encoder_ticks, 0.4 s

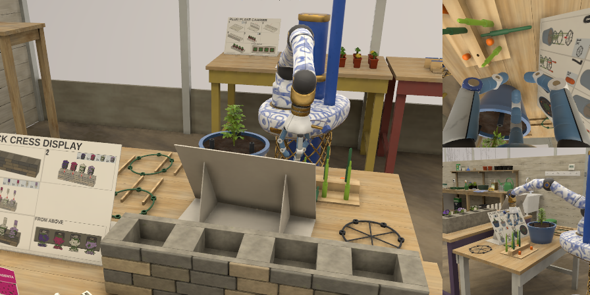R joints -33 53 -5 58 1 73 51, 573 289 184, -3 -8 -100, 93 -37 0, 33, tips 0 -24 146, 21 12 147, -21 12 147. Torso joints 483. Base. Camera 1803 856 769, -76 -53 -39, -57 82 0
1672,2651,1990,2711,2060,2875,2630,33,0,-24,146,21,12,147,-21,12,147,483,0,0,2048

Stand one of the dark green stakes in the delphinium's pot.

1637,2717,1962,2647,2103,2892,2833,33,0,-24,146,21,12,147,-21,12,147,483,0,0,2048
